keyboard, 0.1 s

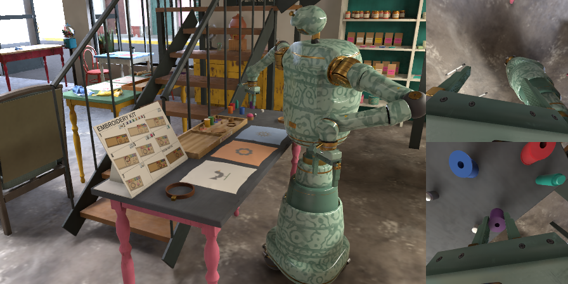R 253 631 2453, 0 100 1, -51 0 86, 31. L 418 629 1297, 0 100 0, -37 0 93, 110. Base. Camera 1520, -1 35 94, 100 2 0

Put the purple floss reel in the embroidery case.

R> a2 r17 s2 x3
